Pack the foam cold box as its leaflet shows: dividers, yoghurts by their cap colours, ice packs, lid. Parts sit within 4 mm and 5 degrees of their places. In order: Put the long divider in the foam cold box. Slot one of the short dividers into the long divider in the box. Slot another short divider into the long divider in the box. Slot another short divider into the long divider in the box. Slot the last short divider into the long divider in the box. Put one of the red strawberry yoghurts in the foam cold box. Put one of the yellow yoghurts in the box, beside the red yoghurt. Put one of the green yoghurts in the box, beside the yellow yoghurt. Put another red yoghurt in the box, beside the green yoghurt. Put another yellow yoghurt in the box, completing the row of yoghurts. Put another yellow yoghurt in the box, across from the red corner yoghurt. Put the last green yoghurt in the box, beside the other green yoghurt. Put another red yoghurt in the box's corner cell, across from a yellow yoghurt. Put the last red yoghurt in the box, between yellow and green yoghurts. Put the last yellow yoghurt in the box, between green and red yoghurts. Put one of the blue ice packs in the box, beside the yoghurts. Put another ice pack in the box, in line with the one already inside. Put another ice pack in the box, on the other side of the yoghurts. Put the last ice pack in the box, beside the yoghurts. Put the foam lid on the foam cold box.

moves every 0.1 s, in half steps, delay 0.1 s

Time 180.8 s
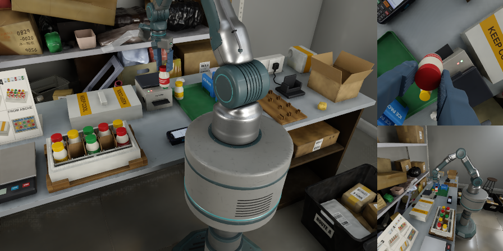C536 R464643550500600500412500547038e502517486

R434496412499496502500
R434496412
R435498410497496501500
R434496412497496501500
R434496412499496502500
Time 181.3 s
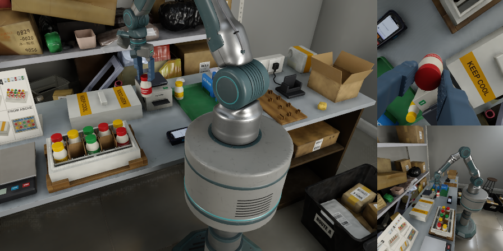C536 R445644526501600500410501544038e494515475

R436496413
R434496412499496502500
R434496412499496502500
R435498410499496502500
R435498410
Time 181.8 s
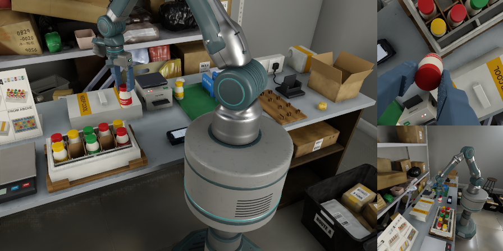C536 R425644500500600501409500541038e486514464

R434496412499496502500
R433496413
R436496413499496502500
R434496412
R434498412
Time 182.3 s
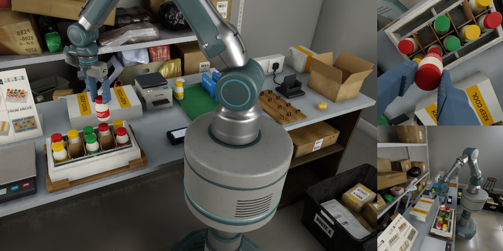C536 R409644479500600501408500538038e477518453

R434500412500498500500
R438504414
R448508428499498502500
R462512445
R480508469
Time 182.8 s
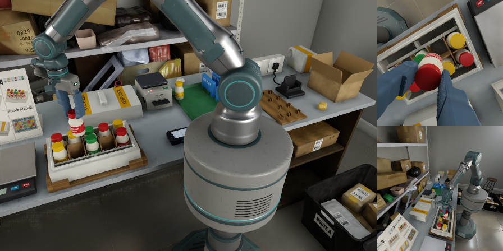C536 R392646458500600501407500537038e467524444

hold
hold
hold
hold
hold
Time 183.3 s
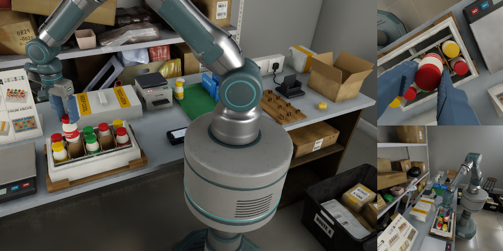C536 R390647456500600501407499537038e467524444

R503496499
R504496501
hold
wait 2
R504518498
R504540498
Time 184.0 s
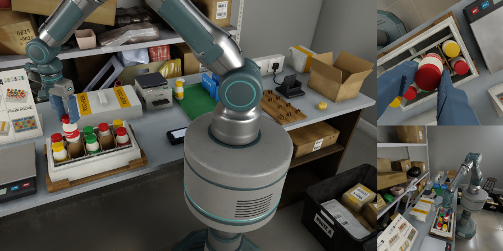C536 R390648456499600501407499537038e466525444

R504546498
R501540498
R503538499500500500500
R503538499
R503542499
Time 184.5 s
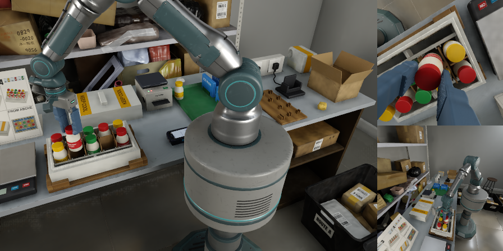C536 R391661456500600500407500537038e461531445

R501546498
R501544498
R501538498
R504528498
R504518498500500500510
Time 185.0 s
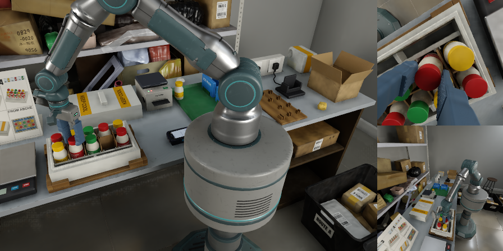C536 R391673456500600500407500537038e455538446

R503506499500500500508
R500500500
hold
hold
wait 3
R503468499
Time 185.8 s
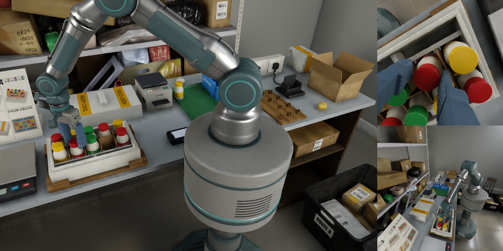C536 R390674456500600500407500537046e455539446

R503438499
R506410502
R514402512
R531416540500504500500
R549442567500506500500
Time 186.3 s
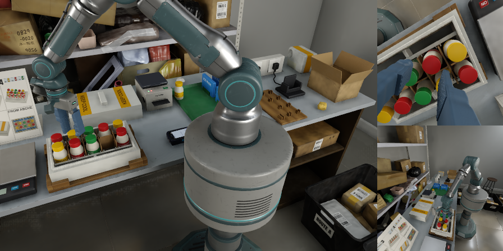C536 R392655458499600501407499537046e465526447

R561468585501508498500
R563482589501510498500
R565492590500510500500
R566496591500510500500
R566498591501512498500
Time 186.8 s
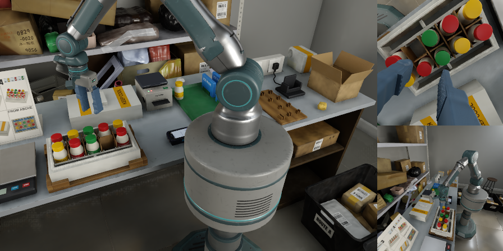C536 R408649481499600500411499545046e476519458

R566498591501512498503
R565498590501512498500
R566498591501512498500
R566498591501512498500
R566498591501514498500
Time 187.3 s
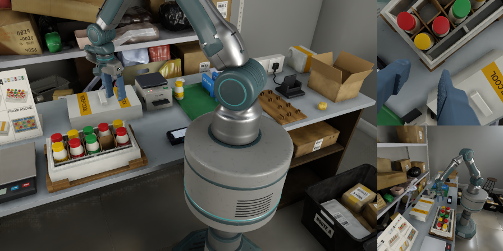C536 R425649506500600499416500554049e484518470

R566498591503514499500
R565496590503512499500
R565496590501512498500
R566498591501512498500
R566498591500512500500
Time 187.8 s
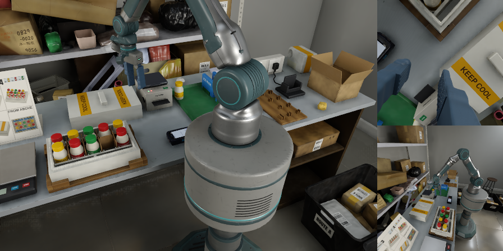C536 R443649531500600499423501564049e492520482

R565496590502512501500
R566498591503512499500
R566498591501512498500
R565496590501512498500
R565496590501512498500
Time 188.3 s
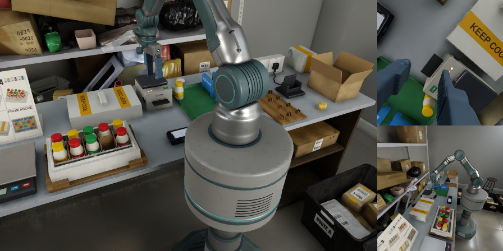C536 R460649556500600498431501572049e500525495

R567498589503510499500
R566502591503508499500
R564512587501506498500
R559528584501506498500
R551554571
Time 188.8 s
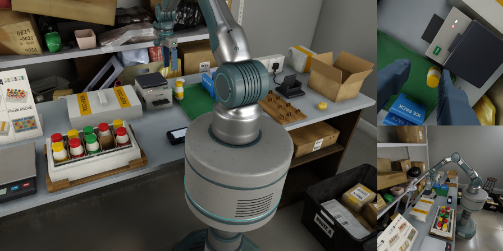C536 R477651580500600498437502578049e507535509

R540572554
R525574531
R510562514
R502536501
hold
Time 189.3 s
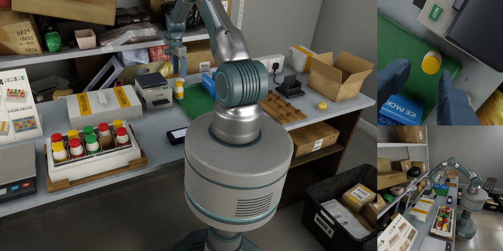C536 R484669591501600498438502578049e509548518

hold
hold
hold
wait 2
R499498497
hold
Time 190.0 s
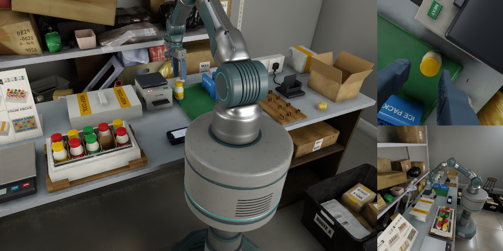C536 R484669591501600499438501578049e508547518

hold
hold
R501510498
R501524498
R501536498
R500540500
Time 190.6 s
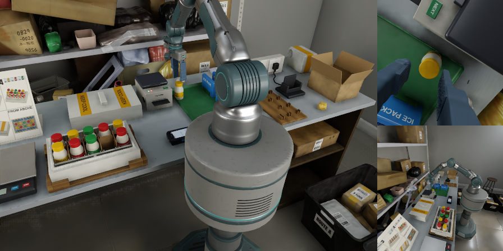C536 R484673591501600499438501578049e508551519

R501538498
R501528498502500501484
R503512495
R505502493
R503496495
